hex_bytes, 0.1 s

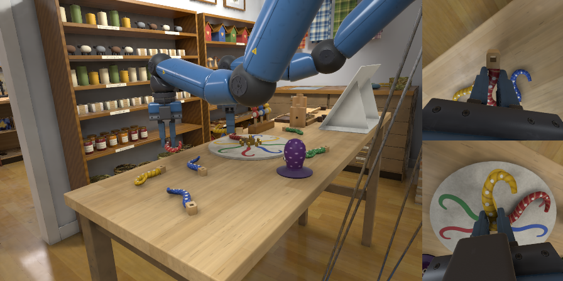R 62 218 986, 0 100 0, 12 0 99, 18. L -141 211 808, 0 100 -1, 99 0 12, 18. Base. Camera 285, -1 25 97, 100 5 0

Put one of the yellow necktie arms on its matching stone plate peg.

80380186980A81B7FCFF8800800800800800800FF3800800800
